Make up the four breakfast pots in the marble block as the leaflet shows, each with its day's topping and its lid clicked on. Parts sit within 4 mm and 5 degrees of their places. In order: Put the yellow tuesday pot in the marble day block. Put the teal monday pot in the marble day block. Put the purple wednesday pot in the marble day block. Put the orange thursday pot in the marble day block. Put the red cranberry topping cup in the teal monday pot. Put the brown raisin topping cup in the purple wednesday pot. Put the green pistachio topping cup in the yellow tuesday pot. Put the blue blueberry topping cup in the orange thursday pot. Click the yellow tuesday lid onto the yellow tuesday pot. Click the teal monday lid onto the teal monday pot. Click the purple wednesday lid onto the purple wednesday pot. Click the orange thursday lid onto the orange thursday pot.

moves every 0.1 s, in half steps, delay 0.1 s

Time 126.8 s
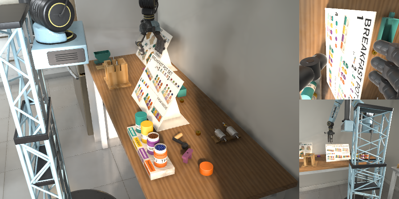C530 R493666671502600500592499539074t500451676i530548678m500548678r470548678e468497617

R531504603502496500500
R533510601e523558537
R535520599502498500500e523568543
R537532597e520576549
R535544593500498500500
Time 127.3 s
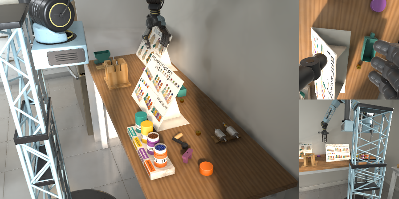C530 R502668699501600500591499541074t500451676i530548678m500548678r470548678e473512628

R535554587
R533566577502498498500
R530578569
R526588559502498498500
R522594549
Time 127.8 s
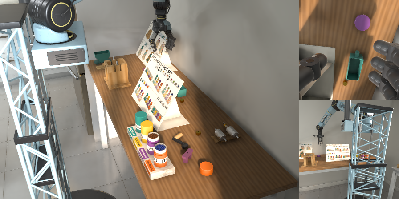C530 R511684721500600499591501542074t500451676i530548678m500548678r470548678e477538642

R517600537504498500500
R515604530
R511606522502498498500
R509604516502496498500
R504594510
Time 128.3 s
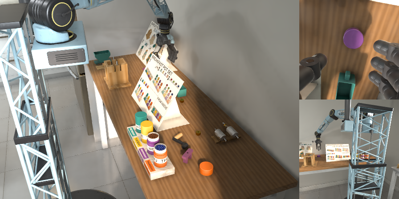C530 R516710732499600499590501543074t500451676i530548678m500548678r470548678e477569650

R504580502
R502562500
R500546500
R500528500
hold
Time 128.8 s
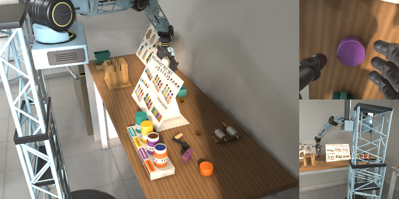C530 R516730733499600500590501545074t500451676i530548678m500548678r470548678e476590652

hold
R500498500
hold
R500504500
R500508498
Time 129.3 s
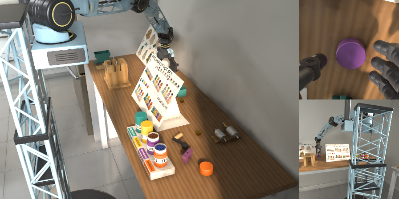C530 R516732733500600500590500545074t500451676i530548678m500548678r470548678e475591652

R500510498
R500510498
R500512498
R500512498
R500512498
